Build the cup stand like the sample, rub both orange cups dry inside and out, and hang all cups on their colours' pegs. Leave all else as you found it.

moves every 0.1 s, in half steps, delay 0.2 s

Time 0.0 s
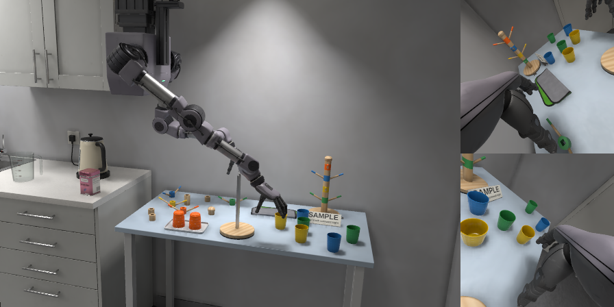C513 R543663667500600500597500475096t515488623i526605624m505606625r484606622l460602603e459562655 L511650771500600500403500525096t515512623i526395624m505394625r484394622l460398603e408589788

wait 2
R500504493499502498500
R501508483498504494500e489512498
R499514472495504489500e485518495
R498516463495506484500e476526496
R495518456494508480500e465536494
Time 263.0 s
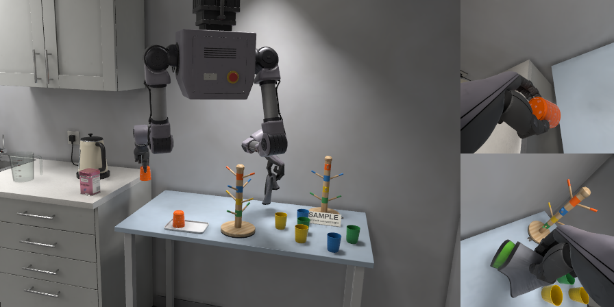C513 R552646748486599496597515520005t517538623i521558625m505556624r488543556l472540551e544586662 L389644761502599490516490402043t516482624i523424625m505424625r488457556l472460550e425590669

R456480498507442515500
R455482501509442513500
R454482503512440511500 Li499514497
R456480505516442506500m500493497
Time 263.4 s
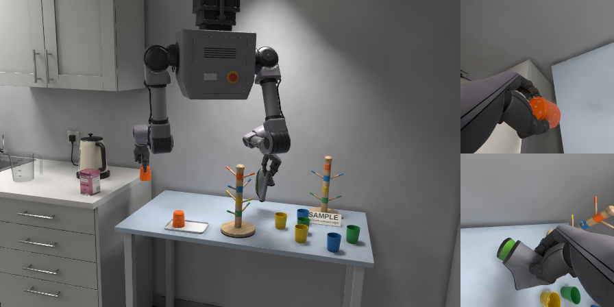C513 R543642747478597491578523558004t517538623i521558625m505556624r488543556l472540551e545583654 L389644761502599490516490402043t515482624i523424625m505424625r488457556l472460550e425590669

R456480505519444504500
R457478504523444502500
R461474506527446497500
R466470506530448495500
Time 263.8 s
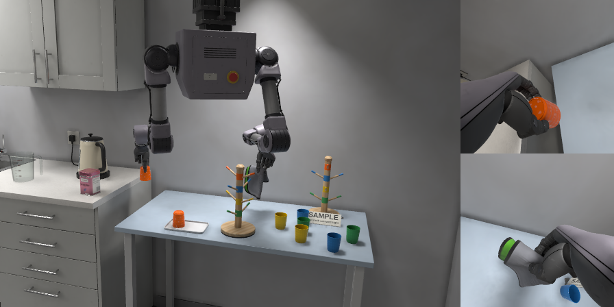C513 R534638748477597492547518587004t518538623i521558625m505556624r488543556l472540551e543580648 L389644761502599490516490402043t515482624i523424625m505424625r488457556l472460550e425590669

R470464505532450494500
R478458503534452490500
R483448499537454488500
R486442497539458487500
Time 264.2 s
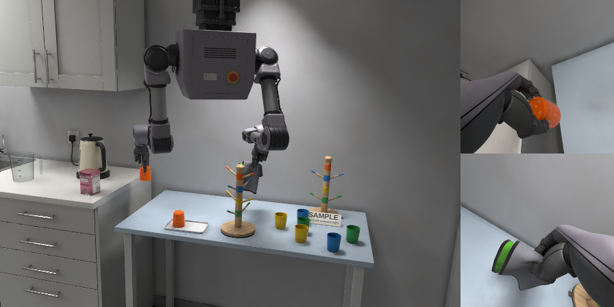C513 R527631749483598506512496599004t518538623i521559625m505556624r488543556l472540551e542576641 L389644761502599490516490402043t515482624i523424625m505424625r488457556l472460550e425590669

R492440495536466486500
R496446493532472486500
R498458494523480492500
R499470496516486495500
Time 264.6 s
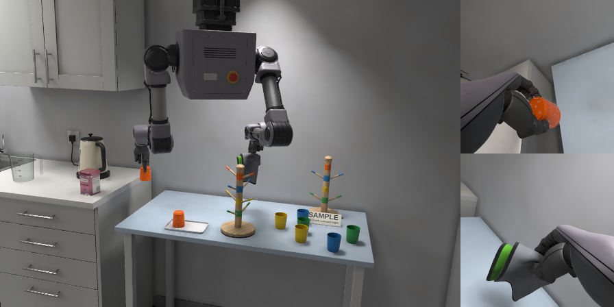C513 R525619750488596527483471594004t518538623i521559625m505556624r488543556l472540551e544570633 L389644761502599490516490402043t515482624i523424625m505424625r488457556l472460550e425590669

R501484497508494497500
hold
R500500500
hold
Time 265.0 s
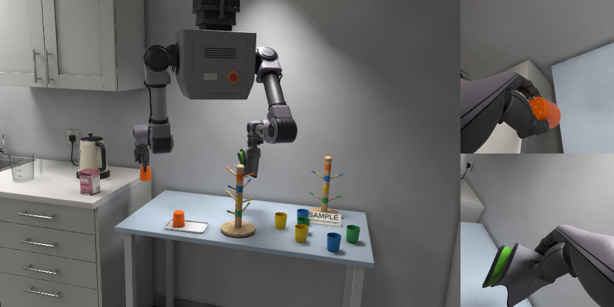C513 R525613749489593536474463589004t518539623i522559625m505556624r488543556l472540551e547567631 L389644761502599490516490402043t515482624i523424625m505424625r488457556l472460550e425590669

hold
B496499498
B487495492
B473489484
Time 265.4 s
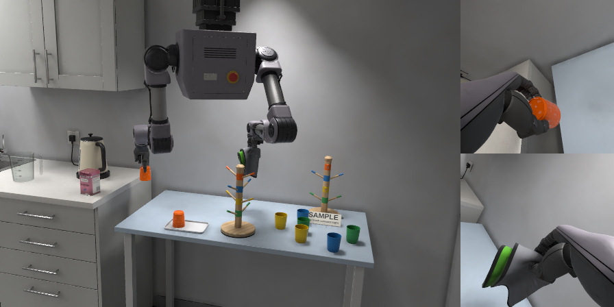C513 R525613749489593536474463589004t518539623i522559625m505556624r488543556l472540551e547567631 L389644761502599490516490402043t515482624i523424625m505424625r488457556l472460550e425590669

B459484476
B449480471
B444479468
B444479468
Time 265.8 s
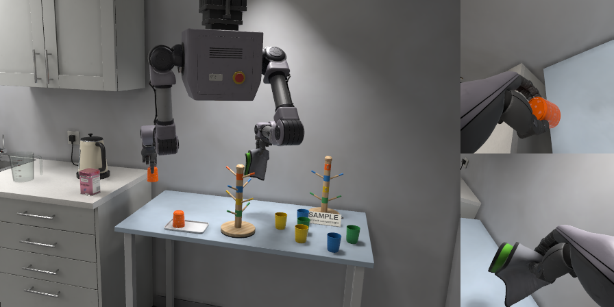C513 R540613733492593536480463591004t518539623i522559625m505556624r488543556l472540551e554567614 L405644753501599490510490401043t515482624i523424625m505424625r488457556l472460550e436590660

B447480469
B455482473
B466487480
Ri499489496 B481493489
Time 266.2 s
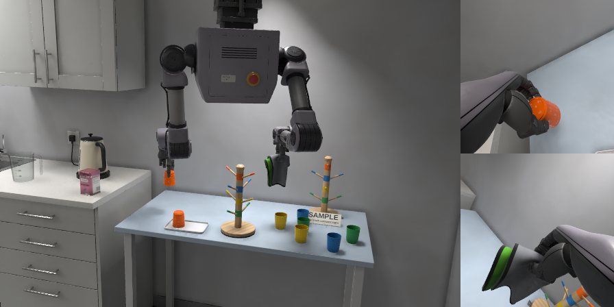C513 R560613708495593537488463592004t518539623i522559625m505556624r488543556l472540551e564567588 L428645740500599490501490401043t515482624i523424625m505424625r488457556l472460550e450590645

hold
hold
hold
hold
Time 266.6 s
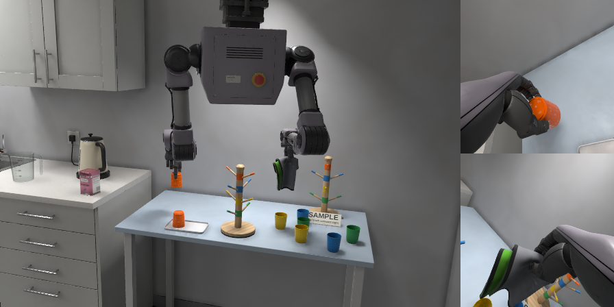C513 R564613703495593537490463592004t518539623i522559625m505556624r488543556l472540551e565567583 L432644738500599490499490401043t515482624i523424625m505424625r488457556l472460550e452590641

hold
hold
hold
R498502501500498500500 L501498502499498498500
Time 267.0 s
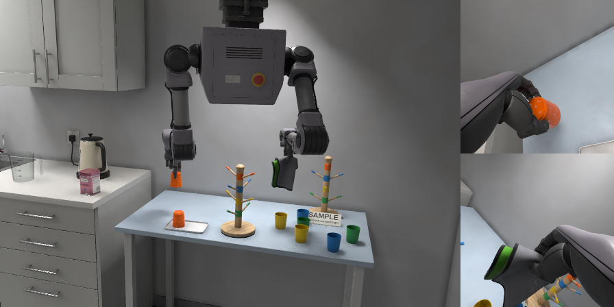C513 R564613703495593537490463592004t518539623i522559625m505556624r488543556l472540551e565567583 L432644738500599490499490401043t515482624i523424625m505424625r488457556l472460550e452590641

R493512507497486499500 L511492510495492489500
R487524513494472499500 L525486520492486477500
R481532522493458497500 L537478531487478465500
R475534528492448495500 L546474534481472460500
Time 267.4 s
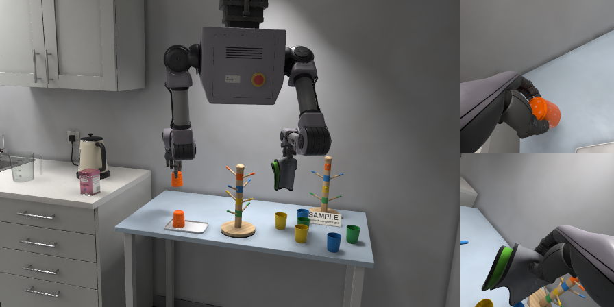C513 R562616704493594534481465592004t518539623i522559625m505556624r488543556l472540551e571569585 L435643739508599487503487401043t515482624i523424625m505424625r488457556l472460550e452590644

R471530536495442496500 L551472538478470455500
R471522540498440497500 L556474535475472454500
R469512544501438497500 L558474534472472454500
R469500548503438498500 L561472532471472455500
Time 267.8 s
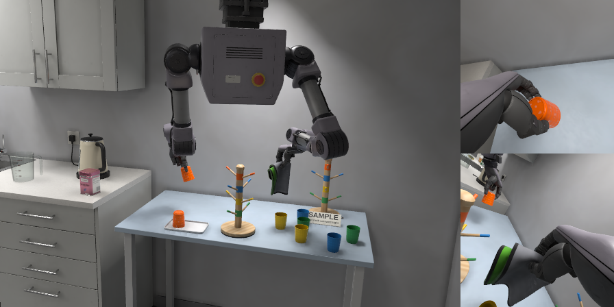C513 R556622710484595526446469578004t519539623i522559625m505556624r488543556l472540551e589574600 L447638746542588478517469407043t515482624i523424625m505424625r488457556l472460550e450587655

R471492550507438500500 L562474529466472455500
R473484551513438501500 L561476525464474456500
R475478550517442504500 L560478523462476460500
R476474551522442507500 L561478520460476461500
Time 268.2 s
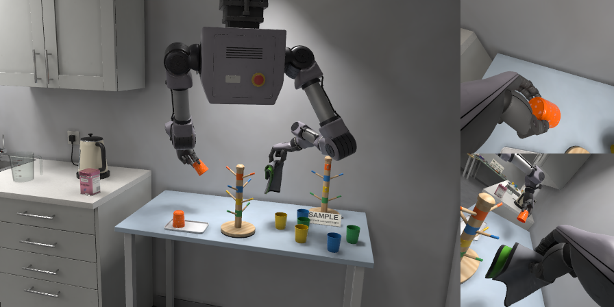C513 R550622720474594522418467546004t519539623i522559625m505555624r488543556l472540551e600578621 L461631752571564471520442421043t515482624i523424625m505424625r488457556l472460550e449583666

R477468553525444510500 L562476519457476463500
R480464554530448514500 L560478516454478463500
R479462552533452517500 L559476514453480464500
R479460552536454519500 L555476512452480467500
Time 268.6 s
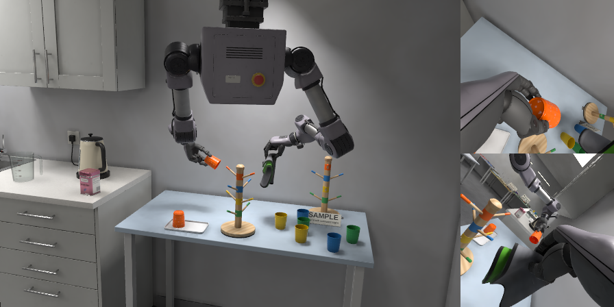C513 R544615731459588526410457505003t519539623i522559625m505555624r488543556l472540551e602580641 L475625756590532470512417445043t515482624i523424625m505424625r488457556l472460550e450578676

R478458550540458524500 L555472512450482471500
R479458549539462527500 L551470509450484471500
R477458549541466530500 L551466509448486472500
R476458544542472532500t498514495 L546464508448488474500
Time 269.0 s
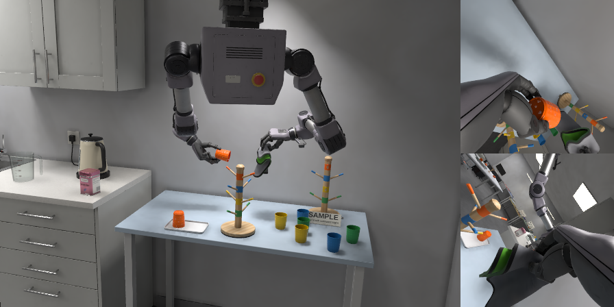C513 R539606741437571532422447466003t519539622i522559625m505555624r488543556l472540551e598580658 L486618758597501477495402479043t515482624i523424625m505424625r488457556l472460550e450571684

R479462537538478530500 L539464508453492478500
R482468531532482527500 L532468505459494481500
R486478523522488519500i499488496 L521476503472496487500
R490486514515494512500 L513484501482498490500
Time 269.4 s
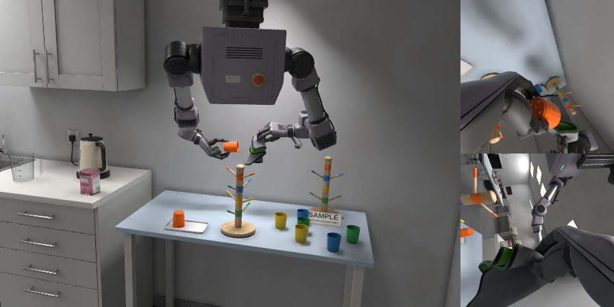C513 R534597750419546536442445439003t520540622i522560626m505556624r488543556l472540551e592579670 L495610760597478487479403512043t515482624i523424625m505424625r488457556l472460550e450564692

R494494506508496505500m500493496 L506494501491498497500
R498498504504498502500i499487496 L503496501496500498500
hold
Rt498514495 L500500500500500500500
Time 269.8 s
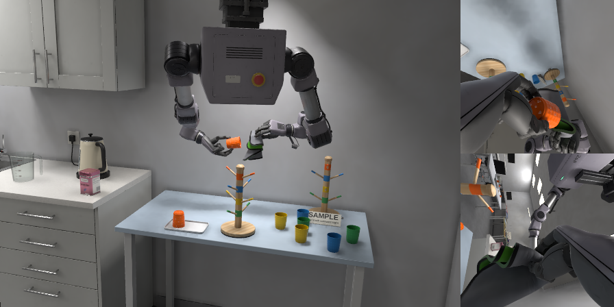C513 R532595752415538536448447433003t520540622i522560626m505556624r488543556l472540551e590579674 L497608761596473491475405520043t515482624i523424625m505424625r488457556l472460550e450562694

Rm500492496
hold
Ri499487495
hold
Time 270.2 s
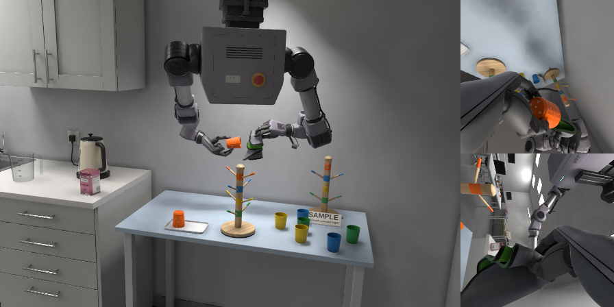C513 R532595752415538536448447433003t520540623i522560626m505556625r488543556l472540551e590579674 L497608761596473491475405520043t515482624i523424625m505424625r488457556l472460550e450562694

L498500501
L499500503
L499498503
hold
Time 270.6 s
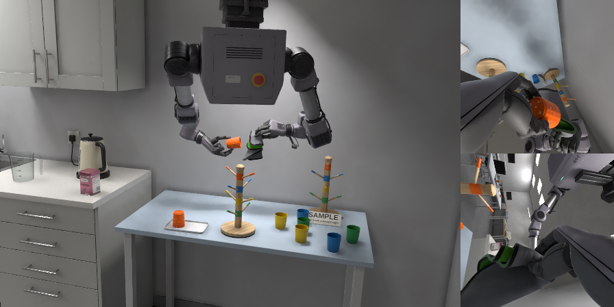C513 R533595752415538536448447433003t520540623i522560626m505556625r488543556l472540551e590579674 L497608761596473491475405520043t515482624i523424625m505424625r488457556l472460550e450561694

hold
hold
hold
hold
